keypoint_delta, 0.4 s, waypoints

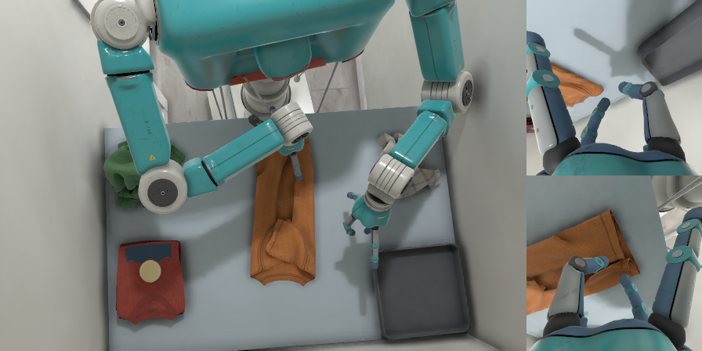R 58 1068 220, 0 100 0, 94 0 35, 27, tips 0 -20 123, 96 0 109, 0 20 123, -92 0 112. L 231 1021 1, -10 86 -50, 98 17 9, 22, tips 0 17 123, 96 0 109, 0 -18 123, -96 0 109. Base. Camera 1932, 0 99 13, 100 0 0

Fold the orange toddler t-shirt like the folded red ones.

R507503503511500479491500524i500500499m500500500r496500496 L501500500500501500500501500i499500501m500500500r500500500 B500500500
